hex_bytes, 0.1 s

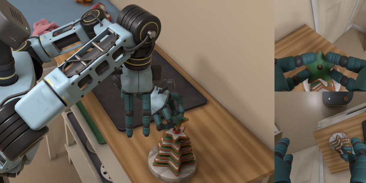R 14 542 629, 0 100 0, -12 0 99, 112, tips 19 -66 131, 19 66 131, -19 66 131, -19 -66 131. L 160 715 792, 78 60 -21, -30 5 -95, 13, tips 19 15 107, 19 -13 105, -19 -25 110, -19 24 110. Base. Camera 912, 2 61 79, 100 -4 0

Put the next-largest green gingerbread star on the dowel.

8008008008008008000008008008008008008008008008008008008007D47FC82F7ED7C07ECE34800800800800800800800800800800800800800800800
